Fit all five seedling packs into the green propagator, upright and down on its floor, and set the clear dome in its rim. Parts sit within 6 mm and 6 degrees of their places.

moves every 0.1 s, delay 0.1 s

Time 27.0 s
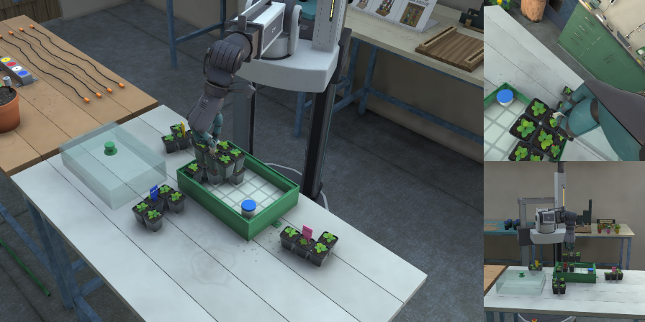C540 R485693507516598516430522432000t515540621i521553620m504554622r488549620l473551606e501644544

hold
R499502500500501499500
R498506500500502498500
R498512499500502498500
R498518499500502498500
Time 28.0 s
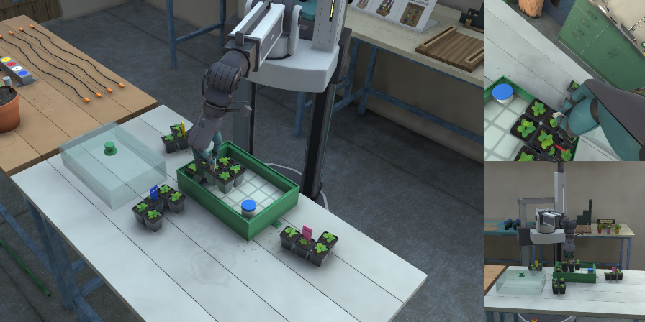C540 R485709507519597515428524435000t515540621i521553620m504554622r488549620l473551606e499655543

R499523500
R499518500
R499514500
R499510500m501496498
R499506500
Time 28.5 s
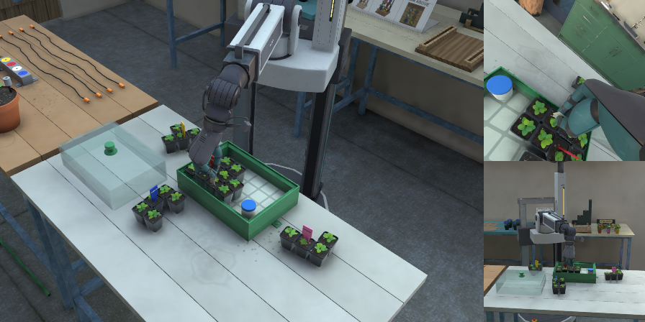C540 R485720507519597515428524435000t515540622i521553620m504554622r488549620l473551606e500665544

R499503500
R499502500
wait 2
Rt502513495i500495498m500497499
Rt501504499i500498500m500499500
R499500499t500499500i500501500m500501500
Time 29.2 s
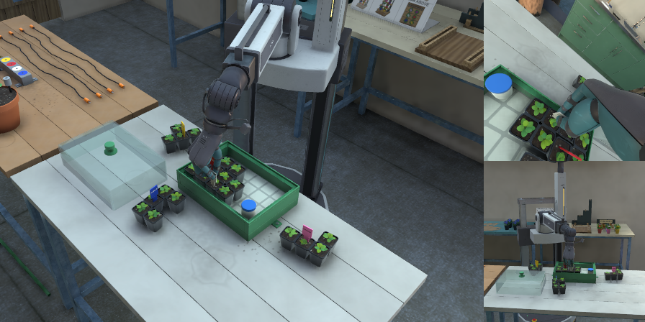C540 R485722507519597515428524435000t515540622i521552620m505554622r488549620l473551606e500667544

Rr500501500l500501500
Rt500500499i500501500r500502500l500502500
Rt500500499i500501500m500501500
R499495500t500498500i500503501m500503500r500504500l500504501
R500488499500499500500t500494500i500509502m500507500r500505499l500508501
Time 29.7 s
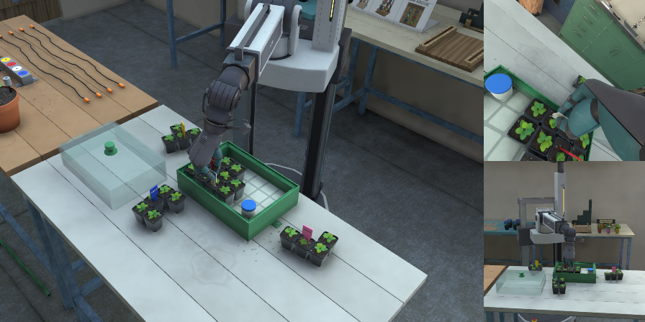C540 R485722507519597515428524435002t515537622i521554621m505555622r488550620l473553607e500666544

R505480495500492500500t500491500i500512502m500511501r500517501l500513501
R511476491500483501500t500490500i500512501m500511501r500517500l500511501
R518482486500473503500t500494500i500507500l500508500
R524491482499463503500l501505500
R528497480498457503500l500505500
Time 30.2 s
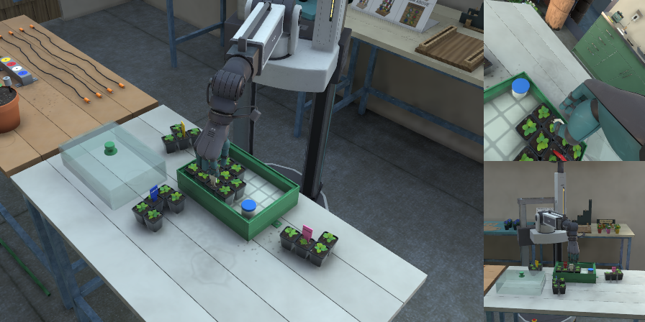C540 R491712502510598520452522415027t515527622i521568623m505569623r488569619l473567608e502659542

R530499479497455503500l499504500
R530500479496454502500l499503500
R530500479496453502500
R530500480495453501500
R530501480495453500500
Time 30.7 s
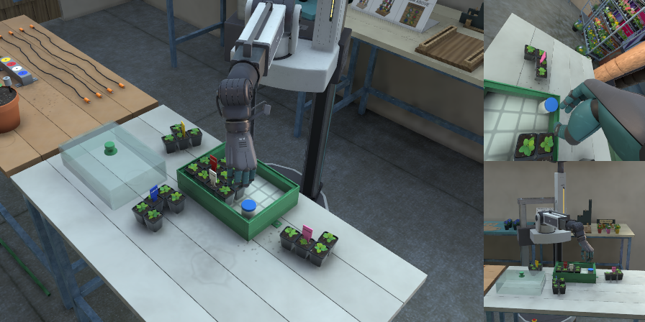C540 R505711492489598515526517405028t515526622i521569623m505569623r488570619l472572608e505659534

R529501480495453499500
R528501480495454498500
R528501480495454497500
R528501480496453497500
R527501480496453496500
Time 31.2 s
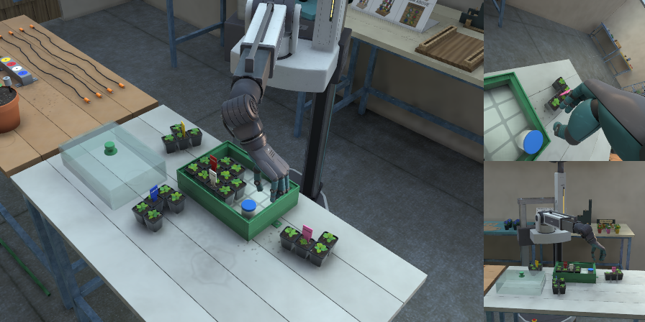C540 R523711479487599490594509467028t515526622i521569623m505569623r488570619l472572608e507660516

R527502479497453495500
R527506479498453495500
R526511479498454495500
R524518480499458495500
R520523483500464495500
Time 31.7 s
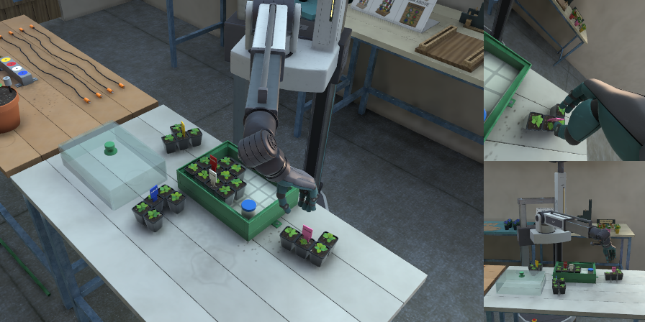C540 R538713468506598481589504546028t515526622i521569623m505569623r488570619l472572608e514664487

R514517488500475497500
R509509493500485498500
R503503497500493499500
hold
hold
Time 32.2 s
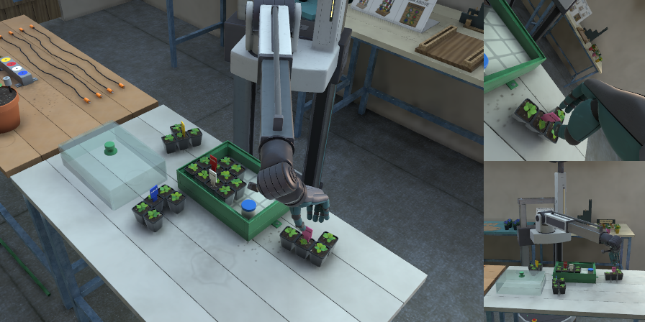C540 R546721463518597486562500578028t515526622i521569623m505569623r488570619l472572608e523672471

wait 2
R499503501t500503500i500499500m499496500r500497500
R500507501t500505500i500497500m499495500r500495500l501498500
R500512501500499500500m500494500
R500515501t500504500i500497500m500494500r500495500l500498500
R500513501t500504500i500497500m500494500r500495500l500498500
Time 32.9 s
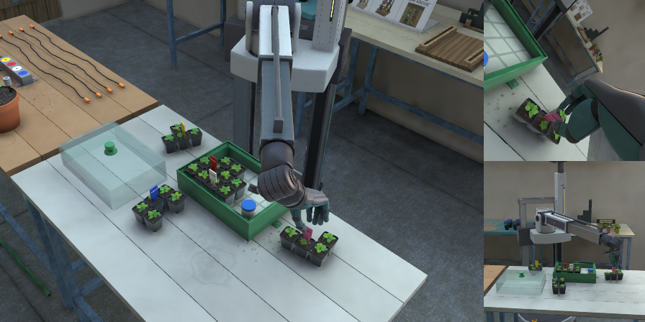C540 R546724463518597486562500579020t515530622i521566623m504564623r488566619l473571608e524674471

R499509501t500504500i500497500m500494500r500495500
R499504500t500504500i500497500m500494500r500495500l500498500
Rt500504500i500497500m500494500r500495500
Ri500497500m500494500r500495500
Rt500504500i500496499m500499499r500495500l500499500
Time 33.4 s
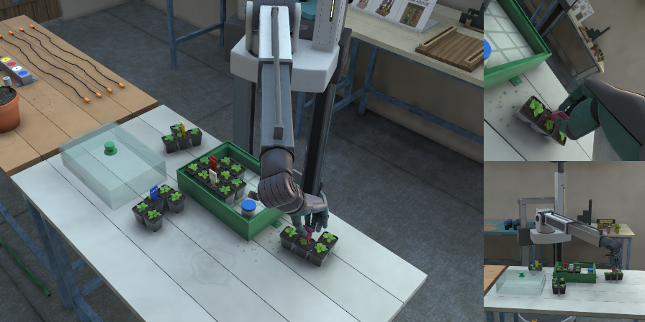C540 R546728463518597486562500579008t515536622i521562623m504555623r488558619l472568608e524678471

Rt500504500i500496499r500495500l500498500
Rt500499500l500497500
Ri500501500l500494500
Rl500492500
Rl500492499
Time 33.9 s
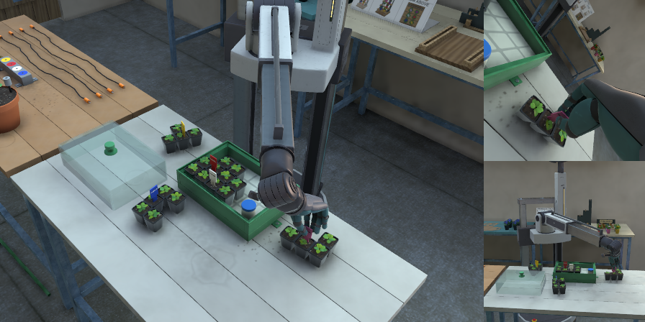C540 R546728463518597486562500579004t515537622i521558622m504555623r488552619l472564608e524678471

Ri500501501l500493499
Rt500501500i500504501m500501500r500502500
Rt501508497i500502500m500498499r500503500l501500500
Rt502515494i500496499m500496498l500501500
Rt502518492i500492498m501494498r500501500
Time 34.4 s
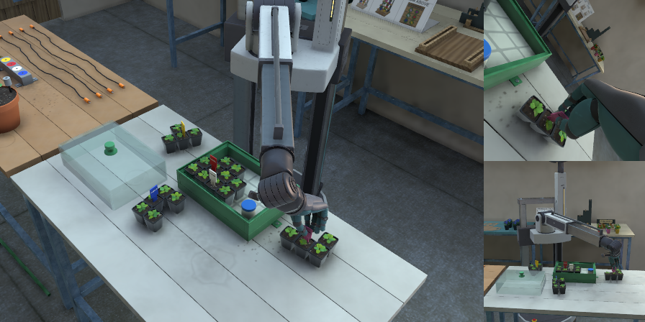C540 R546728463518597486562500579007t515537622i521561623m504555623r488552619l472555607e524678471

Rt501514495
Rt500510496i500493498m501494498
Rm500493497
Rt500511495r500499500l500499500
hold
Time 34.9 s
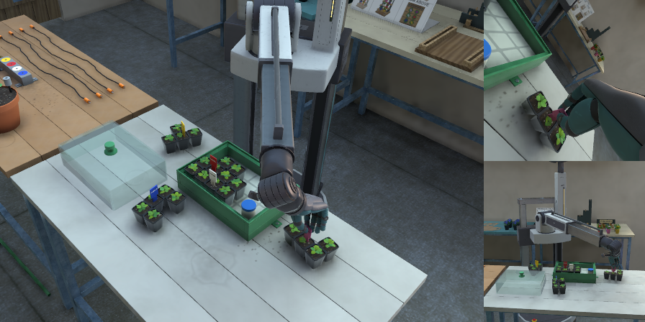C540 R546728463518597486562500579000t516544620i521559622m504554623r488554619l472556607e524678471

R499499501500501500500
R498494502500504500500
R496487504500509500500
R492476507500517500500
R489466510500526500500
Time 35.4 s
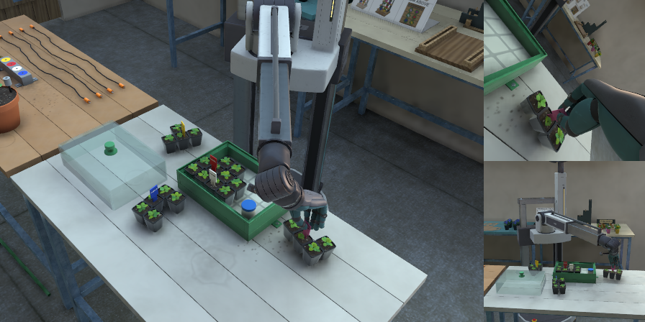C540 R546726464517597485567500574000t516544620i521559622m504554623r488553619l472555607e522676473

R487457513500533499500t499510496
R486452514500536499500
R485454515500538500500
R486460515500538500500
R486471514500538499500
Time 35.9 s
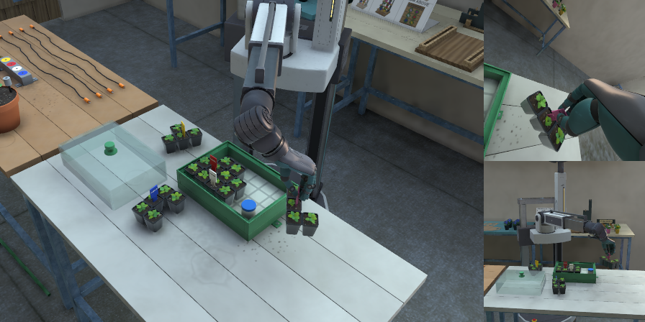C540 R539703471505597478598500521000t516543620i521559622m504554623r488553619l472555607e513656497

R485481514499538500500m501492496
R485490514499538500500
R486497514500538500500
R486500513500538500500
R485500513499538501500
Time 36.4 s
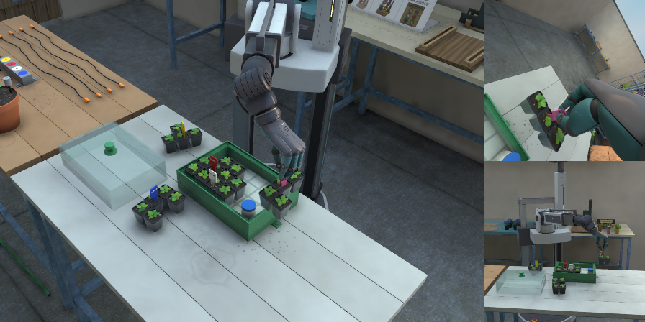C540 R530694479489597481583499444000t516543620i521559622m504553623r488553619l472555607e513649524

R485500513499538501500
R486500513499538501500
R486501513500539501500
R486501512500538501500
R485500511500538502500
